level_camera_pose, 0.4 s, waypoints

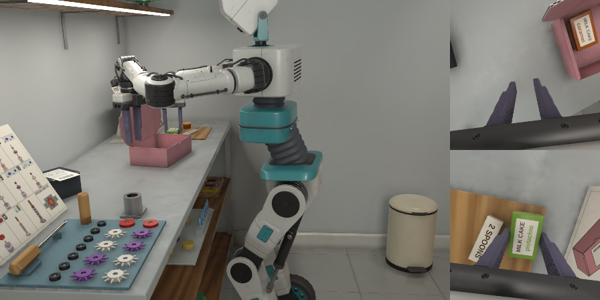R -270 478 2219, 0 100 0, -100 0 5, 59. L -337 367 1593, 0 100 0, 54 0 84, 35. Base. Camera 512, -1 25 97, 100 3 0
R433619805500600500400500505059 L416592648500600500554500584035 B500500500

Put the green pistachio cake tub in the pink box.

R433617805500600500400500505055
